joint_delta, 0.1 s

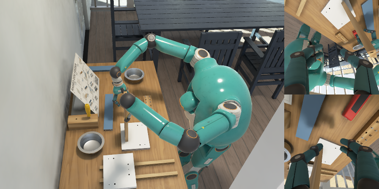R joints 108 50 -109 76 -56 68 5, 523 -172 152, -15 11 -98, -85 -52 8, 45, tips 0 -32 146, 12 30 147, -12 30 147. L joints 103 62 -73 86 -43 89 2, 438 110 355, -33 -46 -82, 70 -71 12, 44, tips 0 31 145, 12 -31 147, -12 -30 147. Torso joints 473. Base. Camera 568 958 1283, -11 -72 -68, -99 12 4

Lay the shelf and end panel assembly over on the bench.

R498506511479566534590501t500500500i500500500m500500500 L482494482476551506591499t500500500i500500500m500500500 B500500500
